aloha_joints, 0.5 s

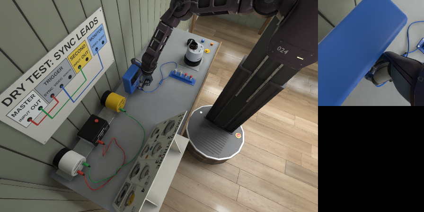R joints 35 72 -87 67 -91 29 -12, 358 -523 831, 71 4 -70, -69 -19 -70, 7, tips 14 32 104, 20 52 105, 6 50 104, -8 36 47, -18 35 43. Torso joints 818. Base. Camera 784 -126 1644, -42 -26 -87, -59 81 5
[0.609, 1.255, -1.519, 1.168, -1.594, 0.501, -0.215, 0.08, 0.014, 0.032, 0.104, 0.020, 0.052, 0.105, 0.006, 0.050, 0.104, -0.008, 0.036, 0.047, -0.018, 0.035, 0.043, 0.818, 0.000, 0.000, 0.000]

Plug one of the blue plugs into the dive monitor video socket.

[0.604, 1.248, -1.509, 1.138, -1.553, 0.506, -0.266, 0.00, 0.017, 0.050, 0.096, 0.019, 0.045, 0.103, 0.005, 0.041, 0.100, -0.008, 0.035, 0.048, -0.018, 0.035, 0.043, 0.818, 0.000, 0.000, 0.000]
